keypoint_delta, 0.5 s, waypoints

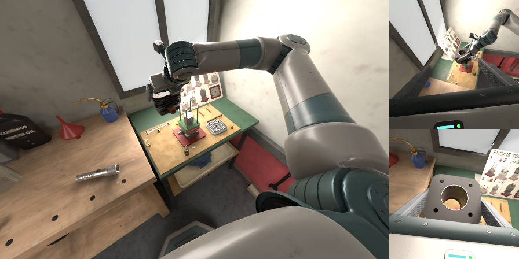R -135 306 498, -40 71 58, 82 0 57, 118. L -363 -6 229, 45 52 72, 85 1 -53, 128. Base. Head -24 47. Camera 644, 0 73 68, 100 0 0

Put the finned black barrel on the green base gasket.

R598499554512495512483496492 L503499500499501500499501500 B500500500
